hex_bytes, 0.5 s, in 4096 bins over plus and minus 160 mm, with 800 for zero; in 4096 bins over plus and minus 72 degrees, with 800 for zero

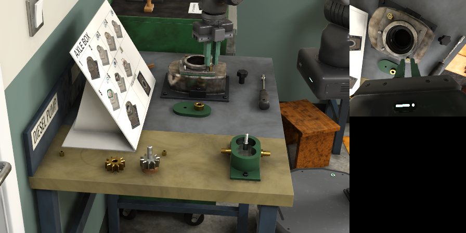R 120 646 1519, 0 100 0, 92 0 39, 15. Base. Camera 1608, 1 48 88, 100 -2 0

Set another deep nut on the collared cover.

D0A6736FE7FE7FD4A956A800800800
